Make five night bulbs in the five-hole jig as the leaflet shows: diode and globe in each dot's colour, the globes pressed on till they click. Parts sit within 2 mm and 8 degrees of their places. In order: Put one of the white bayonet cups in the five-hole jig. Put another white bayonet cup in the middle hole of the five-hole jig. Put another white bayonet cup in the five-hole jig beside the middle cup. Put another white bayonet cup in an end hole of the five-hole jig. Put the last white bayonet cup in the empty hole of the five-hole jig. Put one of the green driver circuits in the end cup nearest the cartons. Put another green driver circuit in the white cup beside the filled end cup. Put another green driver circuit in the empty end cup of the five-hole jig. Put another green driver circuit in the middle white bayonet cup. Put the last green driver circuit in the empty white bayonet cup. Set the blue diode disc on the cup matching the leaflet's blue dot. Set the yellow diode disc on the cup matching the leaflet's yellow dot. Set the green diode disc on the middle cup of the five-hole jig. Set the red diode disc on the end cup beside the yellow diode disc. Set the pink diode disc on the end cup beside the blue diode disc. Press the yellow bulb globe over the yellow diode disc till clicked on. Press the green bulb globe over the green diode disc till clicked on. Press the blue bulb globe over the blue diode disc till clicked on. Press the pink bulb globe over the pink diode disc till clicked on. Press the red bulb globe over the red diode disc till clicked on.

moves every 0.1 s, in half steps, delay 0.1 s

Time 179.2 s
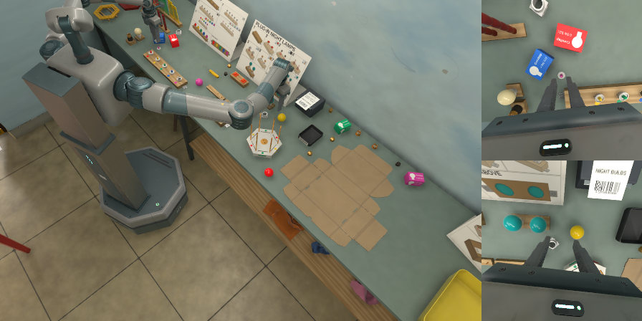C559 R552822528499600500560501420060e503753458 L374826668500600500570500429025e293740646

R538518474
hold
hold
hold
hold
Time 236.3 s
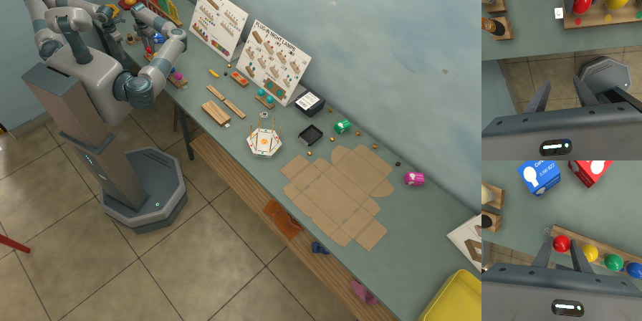C559 R366830648500600500581500441043e424763585 L325824630500600500570500429059e243738633

R502518498
R502508498
R502496498
R502480498
R502468498
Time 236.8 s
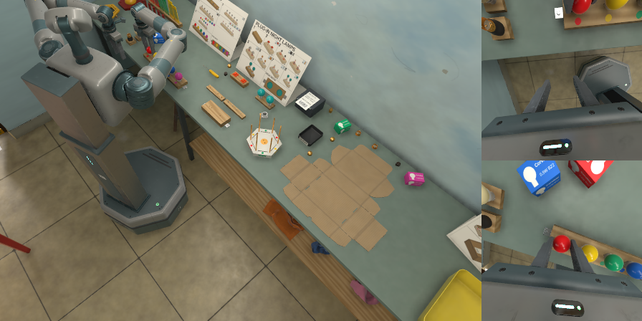C559 R366830648500600500581500441043e424763585 L325824630500600500570500429059e243738633

R501466496
hold
hold
hold
hold
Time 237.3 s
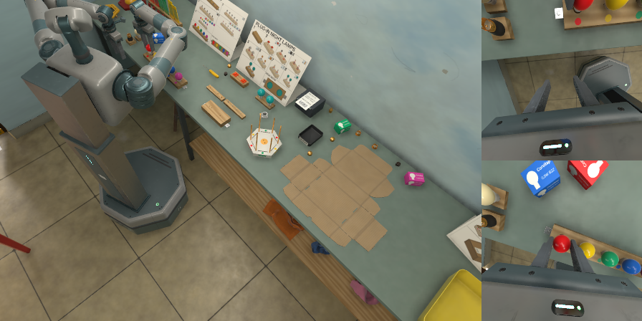C559 R366826648500600500581500441043e424760585 L325824630500600500570500429059e243738633

R500508498
R499518496
R499522496
R499518496
R500510498
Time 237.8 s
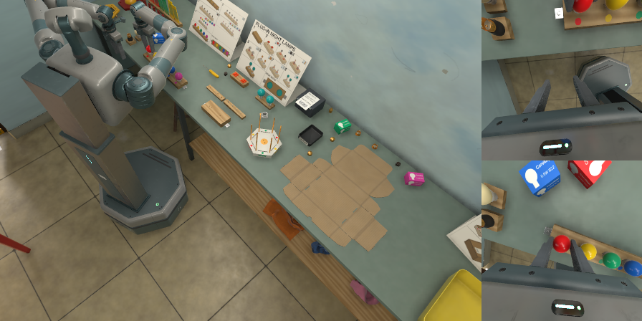C559 R366829648500600500581500441043e424762585 L325824630500600500570500429059e243738633

hold
hold
hold
R501498496500500500516
hold
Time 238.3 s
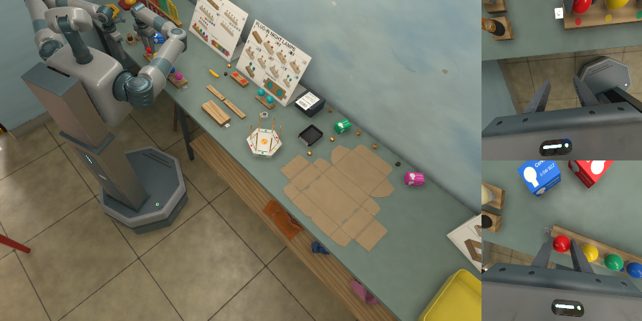C559 R366830648500600500581500441055e424762585 L325824630500600500570500429059e243738633

hold
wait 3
R502474498
R501448494
R504426469
R508422437
